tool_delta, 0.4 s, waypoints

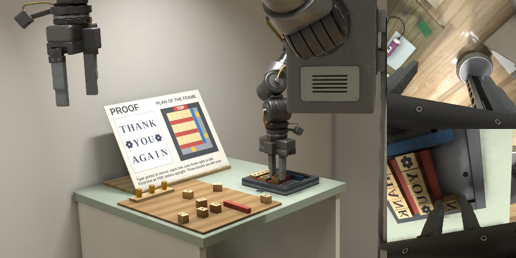R 240 571 1955, -1 100 0, 69 1 -73, 27. L -210 164 1119, 0 100 0, 26 0 97, 110. Camera 621, -1 21 98, 100 4 0

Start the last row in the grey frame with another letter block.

R499499508500500501473 L501500500500500499500
